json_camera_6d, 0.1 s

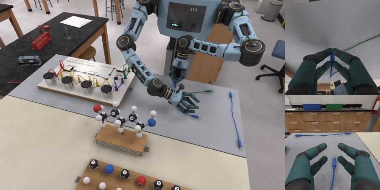R 261 55 888, 91 42 3, -29 67 -68, 25, tips 19 -20 131, 19 20 131, -19 20 131, -19 -21 131. L 199 -88 1037, -13 86 49, 92 29 -27, 0, tips 19 5 131, 19 -6 131, -19 -10 131, -19 7 131. Base. Camera 1585, 2 -71 -70
{"right": {"position": [0.261, 0.055, 0.888], "rotation": [0.306, -0.613, -0.728, -0.290, 0.669, -0.685], "gripper": 0.025, "thumb": [0.019, -0.020, 0.131], "index": [0.019, 0.020, 0.131], "middle": [-0.019, 0.020, 0.131], "ring": [-0.019, -0.021, 0.131]}, "left": {"position": [0.199, -0.088, 1.037], "rotation": [0.381, -0.415, 0.826, 0.915, 0.294, -0.275], "gripper": 0.000, "thumb": [0.019, 0.005, 0.131], "index": [0.019, -0.006, 0.131], "middle": [-0.019, -0.010, 0.131], "ring": [-0.019, 0.007, 0.131]}, "base": [0.000, 0.000, 0.000]}

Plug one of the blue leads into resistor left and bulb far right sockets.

{"right": {"position": [0.261, 0.068, 0.900], "rotation": [0.309, -0.612, -0.728, -0.296, 0.666, -0.685], "gripper": 0.024, "thumb": [0.019, -0.020, 0.131], "index": [0.019, 0.020, 0.131], "middle": [-0.019, 0.021, 0.131], "ring": [-0.019, -0.021, 0.131]}, "left": {"position": [0.199, -0.088, 1.037], "rotation": [0.381, -0.416, 0.826, 0.916, 0.294, -0.275], "gripper": 0.000, "thumb": [0.019, -0.007, 0.125], "index": [0.019, 0.014, 0.121], "middle": [-0.019, 0.010, 0.121], "ring": [-0.019, -0.011, 0.121]}, "base": [0.000, 0.000, 0.000]}
